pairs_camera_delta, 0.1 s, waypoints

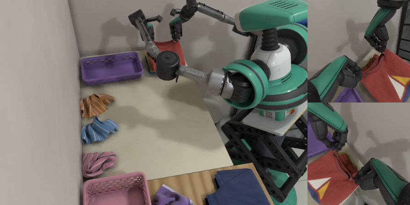R 117 -346 1607, 2 87 50, -57 -40 71, 0, tips 14 41 124, 18 53 126, 4 52 125, -13 47 122, -28 49 109. L -14 -325 1575, 17 73 66, -17 68 -72, 0, tips 14 -47 121, 21 -56 125, 4 -56 125, -12 -50 122, -28 -53 109. Base. Camera 1772, 0 -72 -69

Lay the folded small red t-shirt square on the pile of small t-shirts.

R: position x=-5 y=+4 z=+41 rotation rx=-3.5 ry=+4.8 rz=+1.1 thumb thumb_x=+3 thumb_y=+22 thumb_z=-9 index index_x=+1 index_y=-15 index_z=-6 middle middle_x=+1 middle_y=-7 middle_z=-4 ring ring_x=+0 ring_y=+0 ring_z=+0 little little_x=+0 little_y=+0 little_z=+0 | L: position x=-6 y=+2 z=+39 rotation rx=+0.6 ry=-0.1 rz=+0.2 grip=+1 thumb thumb_x=+3 thumb_y=-11 thumb_z=-5 index index_x=-1 index_y=+12 index_z=-5 middle middle_x=+0 middle_y=+6 middle_z=-3 ring ring_x=+0 ring_y=-1 ring_z=+0 little little_x=+0 little_y=-1 little_z=+0 | base forward=+0 left=+0 turn_left=+0.0
